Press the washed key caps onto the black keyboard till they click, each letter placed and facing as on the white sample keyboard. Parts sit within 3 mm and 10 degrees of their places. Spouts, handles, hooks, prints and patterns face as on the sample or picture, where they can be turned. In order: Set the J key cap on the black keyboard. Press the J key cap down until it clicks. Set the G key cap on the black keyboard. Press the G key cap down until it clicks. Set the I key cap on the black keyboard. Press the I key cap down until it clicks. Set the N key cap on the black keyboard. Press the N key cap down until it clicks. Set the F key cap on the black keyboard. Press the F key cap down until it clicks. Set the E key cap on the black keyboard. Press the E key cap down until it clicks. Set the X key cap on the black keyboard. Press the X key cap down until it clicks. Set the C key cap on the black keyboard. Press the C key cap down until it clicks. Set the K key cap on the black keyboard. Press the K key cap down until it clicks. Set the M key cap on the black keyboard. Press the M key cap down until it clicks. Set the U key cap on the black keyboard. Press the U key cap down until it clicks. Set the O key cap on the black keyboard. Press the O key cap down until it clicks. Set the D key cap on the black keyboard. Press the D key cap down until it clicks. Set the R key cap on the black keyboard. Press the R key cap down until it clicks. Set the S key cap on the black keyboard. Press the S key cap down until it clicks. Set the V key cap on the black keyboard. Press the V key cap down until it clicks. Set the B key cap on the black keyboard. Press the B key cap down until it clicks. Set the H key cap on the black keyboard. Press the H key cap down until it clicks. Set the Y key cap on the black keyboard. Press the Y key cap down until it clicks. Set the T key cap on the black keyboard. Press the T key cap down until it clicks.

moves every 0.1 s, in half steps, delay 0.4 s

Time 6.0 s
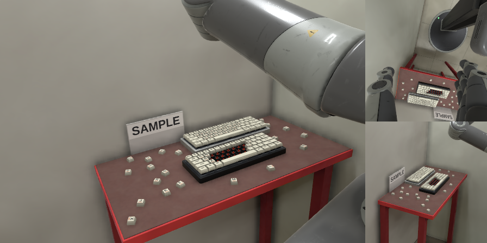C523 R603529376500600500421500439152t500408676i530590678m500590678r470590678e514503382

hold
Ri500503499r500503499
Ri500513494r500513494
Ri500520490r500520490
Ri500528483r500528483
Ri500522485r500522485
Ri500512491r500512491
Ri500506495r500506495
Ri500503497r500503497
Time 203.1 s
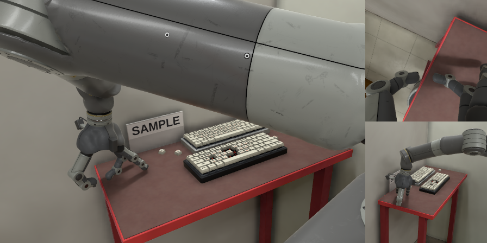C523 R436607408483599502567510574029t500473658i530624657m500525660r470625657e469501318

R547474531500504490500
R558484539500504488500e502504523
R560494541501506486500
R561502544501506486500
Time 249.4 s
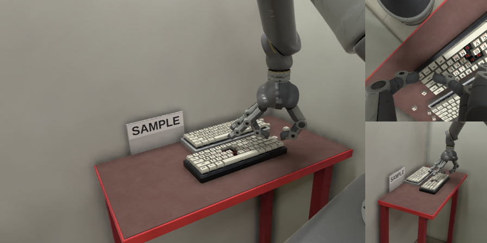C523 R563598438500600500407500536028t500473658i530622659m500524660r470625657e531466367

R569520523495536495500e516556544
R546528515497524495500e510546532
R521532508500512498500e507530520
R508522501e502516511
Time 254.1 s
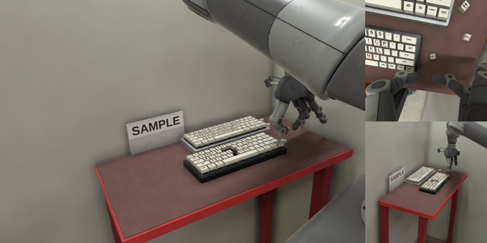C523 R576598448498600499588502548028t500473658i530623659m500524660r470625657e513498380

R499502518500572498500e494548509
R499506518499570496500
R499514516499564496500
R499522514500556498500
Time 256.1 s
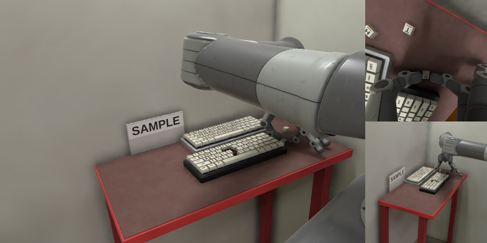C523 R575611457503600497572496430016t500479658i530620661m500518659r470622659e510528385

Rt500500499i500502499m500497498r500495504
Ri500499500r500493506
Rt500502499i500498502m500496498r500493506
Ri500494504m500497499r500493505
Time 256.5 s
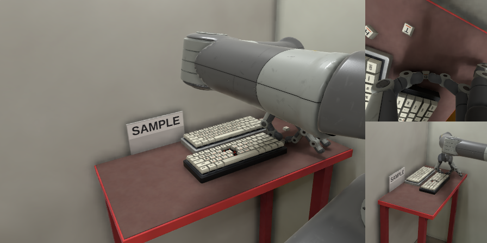C523 R575611457503600497571496430009t500482658i530621661m500515661r470625657e510528385

R500498500i500492506r500493505
R500496500i500494504r500494504
R500492500i500496503r500496503
R500486500500498500500
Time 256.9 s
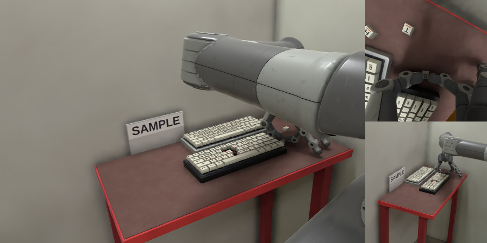C523 R575611457503600497571496430009t500481658i530620661m500514660r470618662e510528385

R498470498500494500500
R494456497500486500500
R487454494500468500500
R482460489500452500500
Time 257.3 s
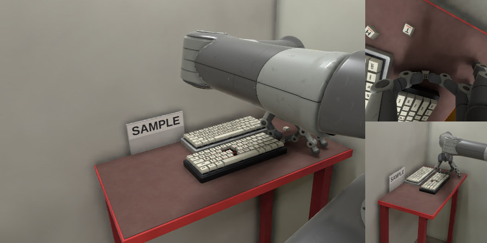C523 R575610457503600497571495430009t500481658i530612667m500514660r470611667e510528385

R478472486500440500500e479460480
R476484485498432500500
R474494485498430498500
R474500485500430498500
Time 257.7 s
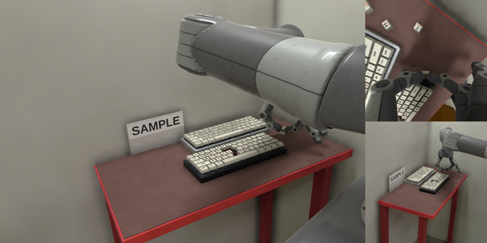C523 R573601456503600498583496444009t500481658i530611667m500514660r470611668e509520383

R475500483500430500500e486462477
R477500484500430500500e489464480
R476500485500430500500e492460478
R474498485500430500500e496458479
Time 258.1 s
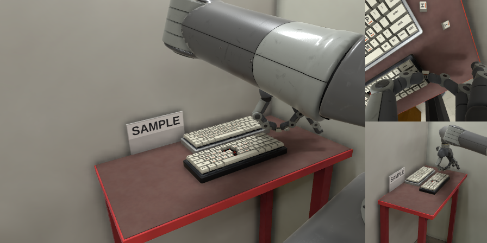C523 R568598453505600500600495492009t500481658i530611667m500514660r470611668e504511378

R474498485498430500500e498460479
R474500485498430498500
R476500485500430500500
R475498483500430500500
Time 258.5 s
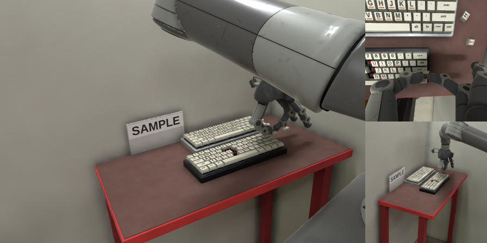C523 R562599449504600503589495545009t500481658i530611667m500514660r470611668e502502373

R477498484500430500500e508460481
R475500483500432500500
R474500485500432500500
R474500485500430500500
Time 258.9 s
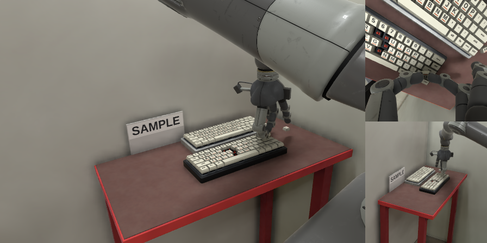C523 R557598446503600505553495585009t500481658i530611667m500514660r470611668e502493369

R474500485500430500500
R477500484500430500500e520466489
R477498484500430500500e520470489
R474498485500430500500e524470490
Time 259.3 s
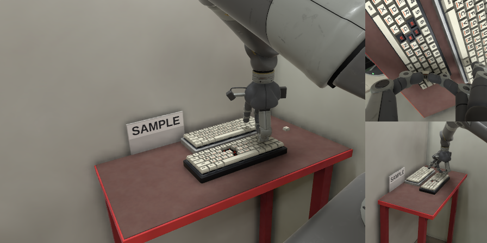C523 R551598443500600506502494600009t500481658i530611667m500514660r470611668e505483365

R476500485500430500500e526472493
R477500484500430500500e527472495
R477500484500432500500e527474495
R474498485500432502500e525478496
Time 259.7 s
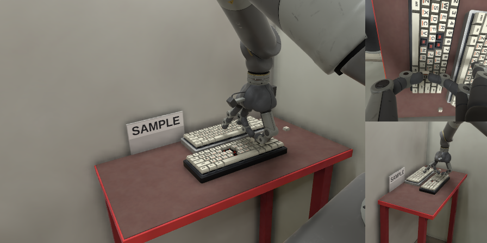C523 R545598439497600506449494586009t500481658i530611667m500514660r470611668e510475362

R474500485500430502500
R474500485500430500500
R477500484500430500500
R477502484500432500500
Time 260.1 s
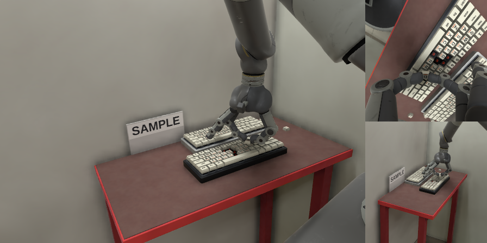C523 R540598436495600504412494548009t500481658i530611667m500514660r470611668e516469361

R478504486498438500500e512494500
R480506488498446502500e506500501
R485512491500460502500e505502505
R491516494500474500500e505504507
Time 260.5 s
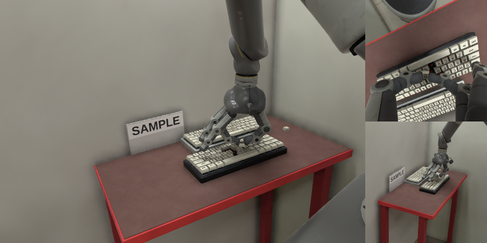C523 R534598432493600500400493495009t500481658i530611667m500514660r470611668e521464360

R496514497
R498508500500498500500
hold
hold
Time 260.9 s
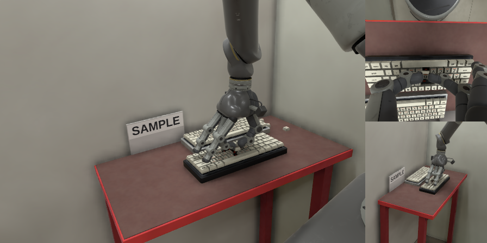C523 R531600430493600497409493459009t500481658i530611667m500514660r470611668e523464360

R500504498500500500500
R501508496500498500500
R501508496
R500504498
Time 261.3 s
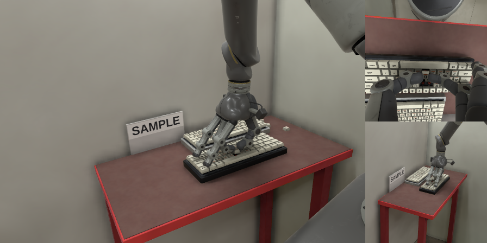C523 R530602430494600497410493456009t500481658i530611667m500514660r470611668e524464361

R500502500
hold
hold
hold
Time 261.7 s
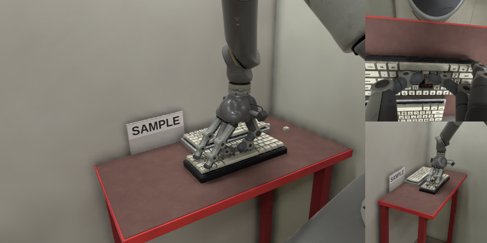C523 R530603429494600497411493456009t500481658i530611667m500514660r470611668e524465362

R500500500t500501500m500498499
R500502500t500499500m500499500
Rt500498500m500502500
Rt500497500m500503500
Rt500495500m500505500
R500498500t500491500i500504497m500509500r500504497
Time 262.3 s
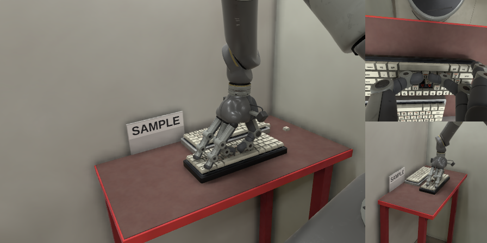C523 R530604429494600497411493456009t500481658i530611667m500514660r470611668e524465362

R500494500497500506500t500490501i500508494m500508500r500509494
R498492500496500509500t500494500i500510492m500506500r500511492
R500492500496500509500t500499500i500509493r500508493
R500494500497500508500i500506495r500504496
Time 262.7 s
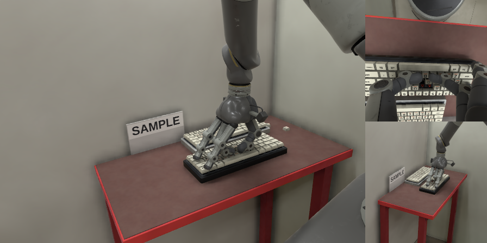C523 R530604429494600497411493456014t500479657i530611667m500516660r470611668e524465362

R498498500497500506500r500505496
R500500500r500505496
Ri500501499
Rr500503497
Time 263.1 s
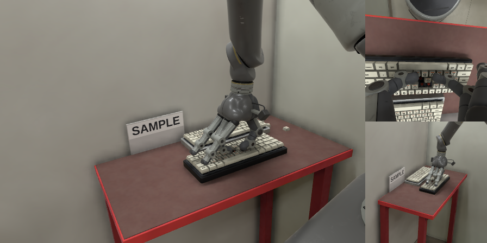C523 R530602429489599495411488456030t500472657i530621660m500524660r470620661e527464363

R498500498
R485500493
R472500489
R474502489
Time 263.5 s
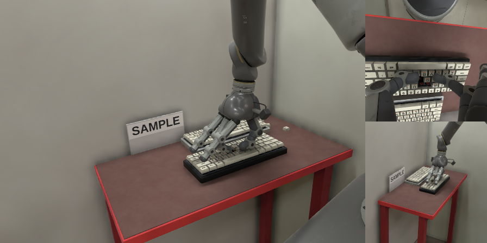C523 R530602429486599494411485456029t500473658i530624658m500525660r470623659e528464364

R485504493
R492510497
R498520498
R501528496497500504500t500500501
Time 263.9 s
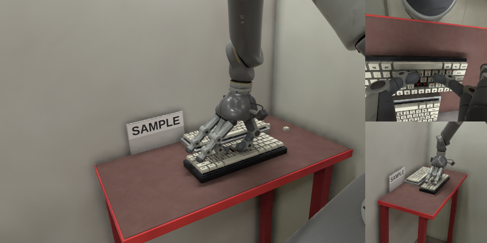C523 R527602428486599494411485456029t500473658i530624657m500525660r470624657e527464363

R499536494
R497536493t500497504e498520520
Rt500496505e500520520
R496534491492498509500t500495506
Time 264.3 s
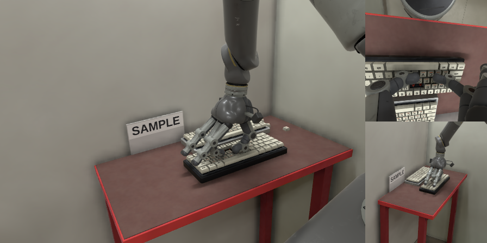C523 R525604427487599494411485456027t500474656i530624657m500525660r470624657e526464363

Rt500494507
hold
R495530493492500509500t500493508
R495510495493500507500t500492509
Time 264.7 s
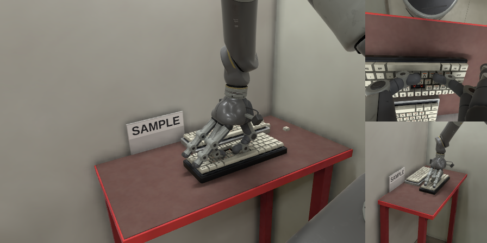C523 R525604427489599496411488456026t500476654i530624657m500525660r470624657e525465363

R496490497495500505500t500492509
R502480500497502504500t500492508
R513476508498508502500
R534478525500524500500t500500499e504498501
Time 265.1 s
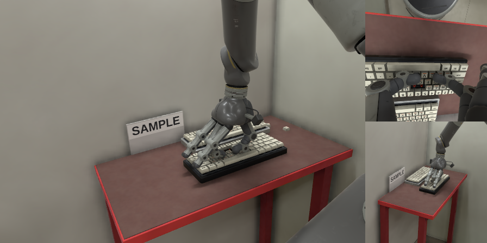C523 R525604427488599496411488456026t500476654i530624657m500525660r470624657e525465362

R554484538503540496500t500504495e501506508
R567492545503550494500t500505495e499512516
R571498547503554492500e496520520
R573502548503554492500e494526523
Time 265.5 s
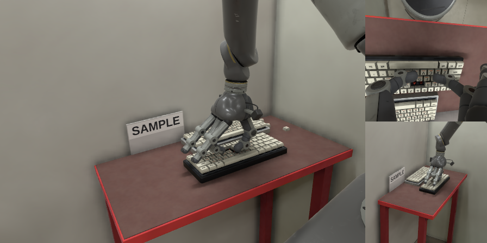C523 R526600427488599495410487458034t500468663i530624657m500525660r470624657e526463361

R572500550503552492500e491532527
R572500550502552490500e490536531
R570502549500552490500e492542533
R570500551500552490500e494548535
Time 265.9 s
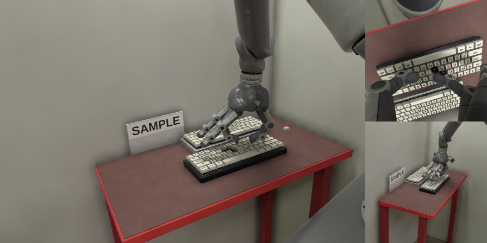C523 R539598437491600500401491493030t500472659i530624657m500525660r470624657e526466364

R570500551500552490500e497552538
R570500549499552492500e505556542
R572502550498554491500
R572502550498552491500
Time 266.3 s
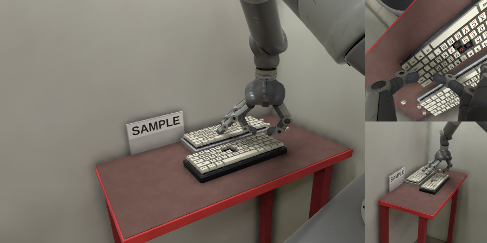C523 R555598448498600503406497533029t500473658i530624657m500525660r470624657e524474371

R570504549497550493500
R563510544497546493500
R554518538497538495500
R534524525498526498500
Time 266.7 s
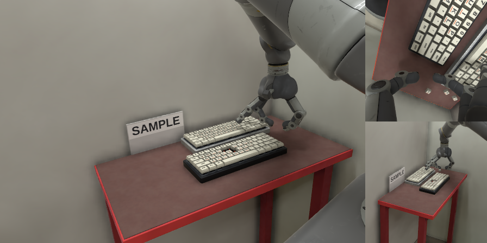C523 R572598459506600500427504568029t500473658i530624657m500525660r470624657e525487380

R518528511500514498500
R505520505
R500510502
Re494506501
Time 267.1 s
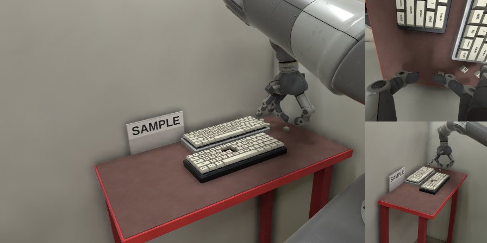C523 R585601469510599494455510589029t500473658i530624657m500525660r470624657e534501390

hold
hold
hold
R500508500
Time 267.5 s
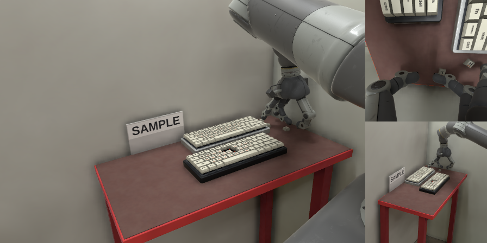C523 R588605471511599493461511592029t500473658i530624657m500525660r470624657e537506392

R500514500
R502516500
R502512500
R501508496
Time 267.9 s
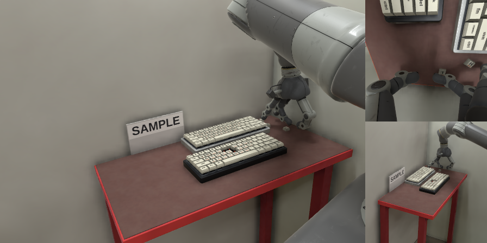C523 R588605471511599493461510592029t500473658i530624657m500525660r470624657e536507392

R504502491
R508500481
R511498476
R511498476
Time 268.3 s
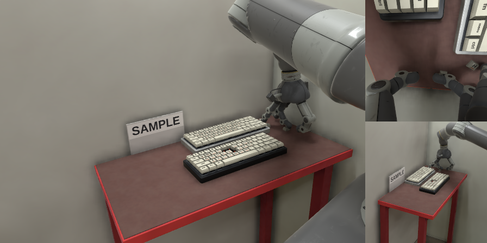C523 R588608471511599493461510592029t500473658i530624657m500525660r470624657e536508393

R508500479
R507500485
R504500491
hold
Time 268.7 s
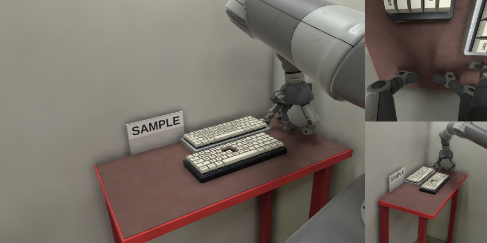C523 R590608466511599494461510592029t500473658i530624657m500525660r470624657e535506392

hold
hold
R500500502
R497500504
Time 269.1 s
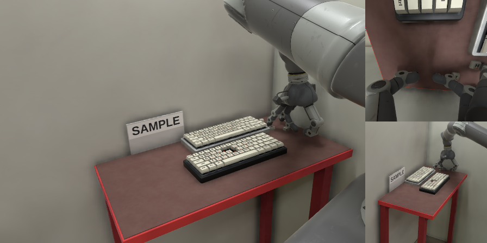C523 R591608464511599494461510592029t500473658i530624657m500525660r470624657e534503391

R498500500
R501500492
R507500483
R510500477
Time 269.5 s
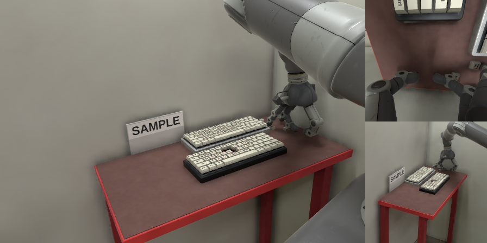C523 R591608464511599493461510592029t500473658i530624657m500525660r470624657e534503391

R513498474
R513498474e493490495
R510500477
R508500481
